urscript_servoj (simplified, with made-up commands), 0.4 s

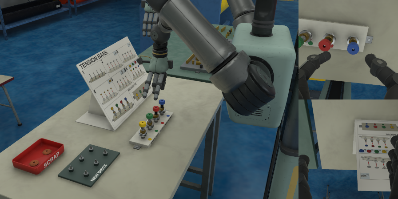R joints -26 146 27 84 -82 49 25, 528 -400 304, 0 0 -100, 0 100 0, 126, tips 0 -75 145, 23 74 147, 0 74 147, -23 74 147. L joints 133 -9 -114 100 -54 36 -74, 414 -104 136, 0 4 -100, -8 -100 -4, 56, tips 0 37 145, 23 -102 129, 0 -36 147, -23 -102 129. Torso joints 672. Base. Camera 89 1028 701, 27 -84 -46, -95 -30 -1
right: servoj([-0.4578, 2.5549, 0.4746, 1.4695, -1.4309, 0.8632, 0.4362])
right: rq_move(0)
right: set_thumb([0.000, -0.075, 0.145])
right: set_index([0.023, 0.074, 0.147])
right: set_middle([0.000, 0.074, 0.147])
right: set_ring([-0.023, 0.074, 0.147])
left: servoj([2.3137, -0.1513, -1.9942, 1.7454, -0.9357, 0.6369, -1.2861])
left: rq_move(142)
left: set_thumb([0.000, 0.037, 0.145])
left: set_index([0.023, -0.102, 0.129])
left: set_middle([0.000, -0.036, 0.147])
left: set_ring([-0.023, -0.102, 0.129])
set_torso([0.672])
set_base([0.000, 0.000, 0.0000])

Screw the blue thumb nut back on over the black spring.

left: servoj([2.2448, -0.0804, -1.9104, 1.6916, -1.1087, 0.6461, -0.5963])
left: rq_move(70)
left: set_thumb([0.000, 0.057, 0.145])
left: set_index([0.023, -0.102, 0.130])
left: set_middle([0.000, -0.055, 0.147])
left: set_ring([-0.023, -0.103, 0.129])
set_base([0.000, 0.000, -0.0001])
